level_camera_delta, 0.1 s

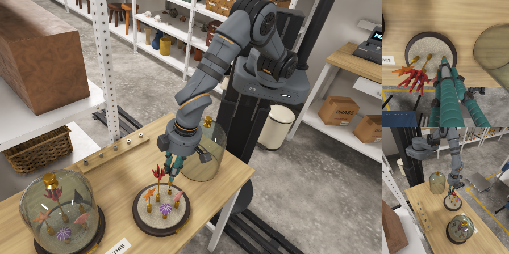R 12 625 491, -11 99 1, -3 -1 100, 21. Base. Camera 759, 8 65 76, 99 -12 0

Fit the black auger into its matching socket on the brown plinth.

R499506495499500500497 B500500500
